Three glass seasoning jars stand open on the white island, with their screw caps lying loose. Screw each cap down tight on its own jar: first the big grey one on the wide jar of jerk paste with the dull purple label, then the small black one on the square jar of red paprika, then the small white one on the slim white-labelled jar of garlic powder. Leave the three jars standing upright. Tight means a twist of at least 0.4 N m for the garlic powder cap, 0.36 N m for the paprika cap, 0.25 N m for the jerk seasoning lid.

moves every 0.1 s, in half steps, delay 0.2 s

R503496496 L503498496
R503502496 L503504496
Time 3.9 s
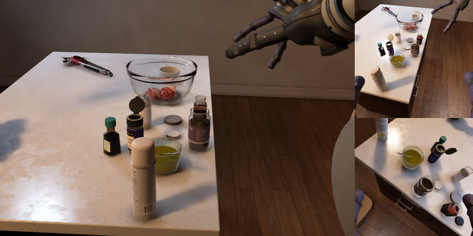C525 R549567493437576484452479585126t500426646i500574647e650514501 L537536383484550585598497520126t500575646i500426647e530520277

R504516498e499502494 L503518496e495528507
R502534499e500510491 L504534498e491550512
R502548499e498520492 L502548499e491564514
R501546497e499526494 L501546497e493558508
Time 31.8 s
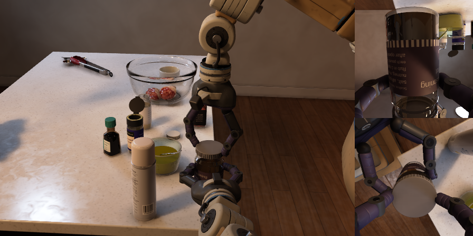C525 R518600427500600500416499554053t500466645i500535646e546512470 L518614426497514599400500497054t500536646i500465646e550605309

hold
R504500498500504500500
R504500498500526500500
R502500499500556500500
R502500499500586500500
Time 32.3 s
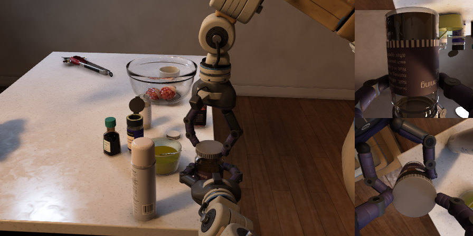C525 R518600427500600501416499554053t500466645i500535646e546512470 L518614426497514599400500497054t500536646i500465646e550605309

R502500499500606500500
R502500499500614500500
R502500499500618500500
R502500499500616500500
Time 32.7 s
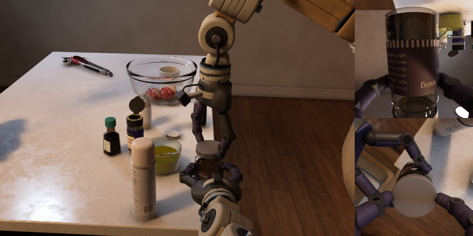C525 R518600427500600501454499589053t500466645i500535646e545514471 L518614426497514599400500497054t500536646i500465646e550605309

R504498498500618500500
R504498498500618500500
R502500499500618500500
R501500497501616502500
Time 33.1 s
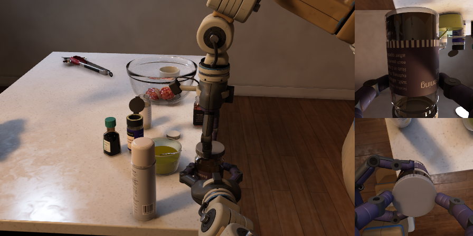C525 R518600427501600500533499594053t500466645i500535646e543518471 L518614426497514599400500497054t500536646i500465646e550605309

R502500499500618500500
R504498498500616500500
R502498499500616500500
R502500499500616500500
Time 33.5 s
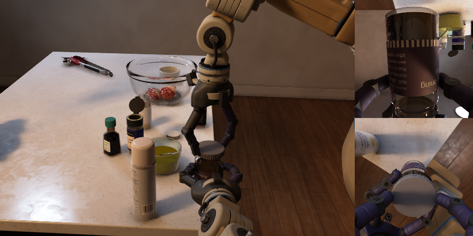C525 R518601427500600500592500540053t500466645i500535646e542521472 L518614426497514599400500497054t500536646i500465646e550605309

R503500496500616500500
R504498498500616500500
R504498498500618500500
R504500498500616500500
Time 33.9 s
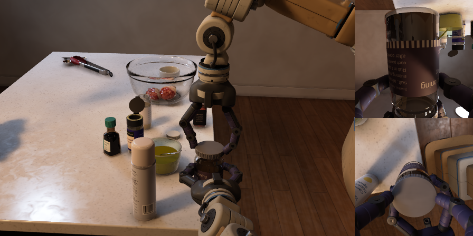C525 R518601427500600500592500461053t500466645i500535646e542523473 L518614426497514599400500497054t500536646i500465646e550605309

R502500499500612500500
R502500499500596500500
R502500499500578500500
R504500498500560500500
